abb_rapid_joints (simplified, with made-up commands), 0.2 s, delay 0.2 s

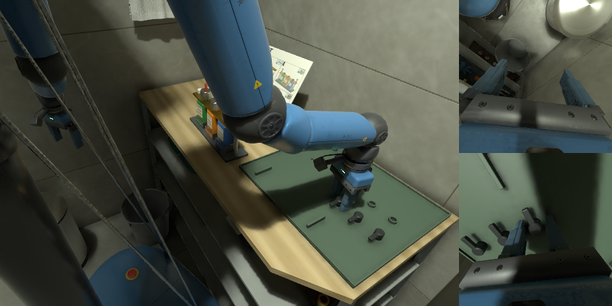R joints 22 15 61 0 -76 10, 478 -376 744, 0 0 -100, 54 84 0, 36. L joints 78 -3 71 0 -68 -60, 144 510 682, 0 0 -100, -30 95 0, 94. Torso joints 757. Base. Camera -111 -480 1290, 61 51 -61, 66 -75 2
T_ROB_R: MoveAbsJ [22.0,15.1,60.6,0.2,-75.7,10.3], v10, fine, tool0;
T_ROB_R: g_MoveTo 36.2;
T_ROB_L: MoveAbsJ [77.8,-2.8,71.1,0.0,-68.4,-60.5], v10, fine, tool0;
T_ROB_L: g_MoveTo 94.0;
Set_torso [757.4];
Set_base [0.0,0.0,0.0];

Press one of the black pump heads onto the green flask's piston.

T_ROB_R: MoveAbsJ [22.0,15.2,60.4,0.2,-75.6,10.4], v10, fine, tool0;
T_ROB_R: g_MoveTo 10.2;
